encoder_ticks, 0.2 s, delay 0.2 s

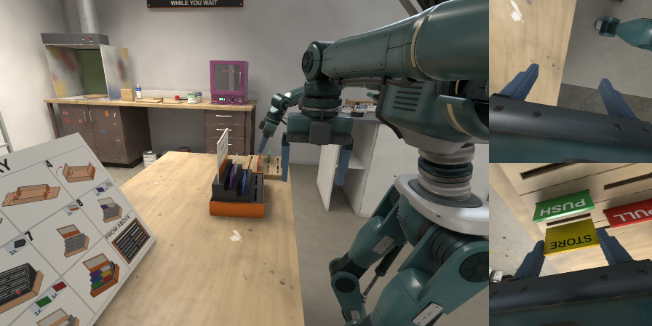R joints 83 72 -102 106 -111 57 41, 478 -365 81, 34 1 -94, -1 100 0, 79. L joints 106 60 -102 130 -82 87 -22, 341 217 206, -1 0 -100, -100 2 1, 94. Torso joints 450. Base. Camera 416 673 399, 12 -93 -36, -99 -14 2
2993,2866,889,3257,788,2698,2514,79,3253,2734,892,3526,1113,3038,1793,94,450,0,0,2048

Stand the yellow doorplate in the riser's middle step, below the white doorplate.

3060,2832,914,3332,807,2799,2588,69,3250,2734,890,3525,1110,3036,1792,94,452,0,0,2048
